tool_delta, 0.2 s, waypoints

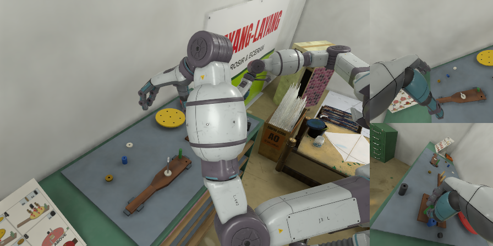R 363 772 1132, -3 100 -3, -74 -5 -67, 5, tips 21 46 153, 33 73 155, 9 70 154. L -24 430 601, 0 100 0, 92 0 -39, 119, tips 21 14 152, 30 -130 154, 6 -130 154. Base. Camera 1677, 4 63 78, 100 -7 0

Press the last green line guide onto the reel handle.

R502509480500500500495t501506498i499497499m501499499 L500500499t500500500 B500500500
